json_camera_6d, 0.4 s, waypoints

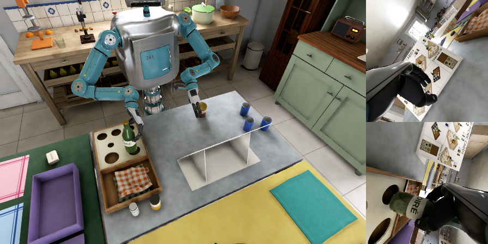R -272 70 993, -47 88 -9, 84 41 -36, 55, tips 16 16 125, 21 85 125, 4 86 125. L 78 -47 1109, 22 85 48, -18 -45 88, 32, tips 15 -23 124, 21 -71 126, 4 -70 125. Base. Camera 928, 2 -69 -73
{"right": {"position": [-0.272, 0.070, 0.993], "rotation": [0.283, 0.242, 0.928, 0.838, 0.408, -0.362], "gripper": 0.055, "thumb": [0.016, 0.016, 0.125], "index": [0.021, 0.085, 0.125], "middle": [0.004, 0.086, 0.125]}, "left": {"position": [0.078, -0.047, 1.109], "rotation": [-0.958, 0.283, -0.053, -0.181, -0.448, 0.875], "gripper": 0.032, "thumb": [0.015, -0.023, 0.124], "index": [0.021, -0.071, 0.126], "middle": [0.004, -0.070, 0.125]}, "base": [0.000, 0.000, 0.000]}

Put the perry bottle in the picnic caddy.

{"right": {"position": [-0.266, 0.069, 1.002], "rotation": [0.283, 0.244, 0.928, 0.838, 0.408, -0.363], "gripper": 0.040, "thumb": [0.015, 0.044, 0.118], "index": [0.020, 0.068, 0.123], "middle": [0.005, 0.076, 0.123]}, "left": {"position": [0.078, -0.048, 1.109], "rotation": [-0.958, 0.283, -0.053, -0.181, -0.448, 0.876], "gripper": 0.032, "thumb": [0.015, -0.023, 0.124], "index": [0.021, -0.071, 0.126], "middle": [0.004, -0.070, 0.125]}, "base": [0.000, 0.000, 0.000]}
